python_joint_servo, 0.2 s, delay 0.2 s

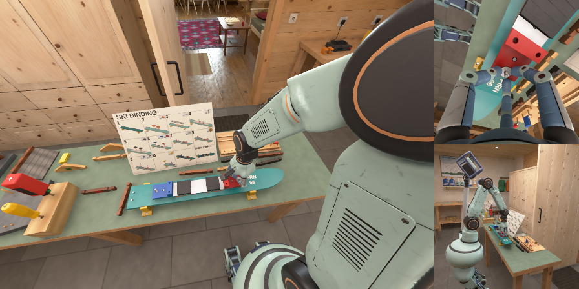R joints -11 10 134 -3 29 14, 315 63 90, 0 0 -100, 100 0 0, 18, tips 0 -18 146, 15 9 145, -14 8 146. Torso joints 283. Base. Head -9 52. Camera 47 199 678, 61 -9 -78, -15 -99 0
arm.servo_j([-0.193, 0.169, 2.345, -0.056, 0.502, 0.244])
arm.gripper.move(0.018)
arm.move_thumb(0.000, -0.018, 0.146)
arm.move_index(0.015, 0.009, 0.145)
arm.move_middle(-0.014, 0.008, 0.146)
torso.move(0.283)
base.move(0.000, 0.000, 0.000)
head.move(-0.150, 0.901)

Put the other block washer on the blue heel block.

arm.servo_j([-0.193, 0.160, 2.343, -0.055, 0.513, 0.243])
arm.gripper.move(0.022)
arm.move_thumb(0.000, -0.019, 0.146)
arm.move_index(0.017, 0.010, 0.146)
arm.move_middle(-0.017, 0.010, 0.147)
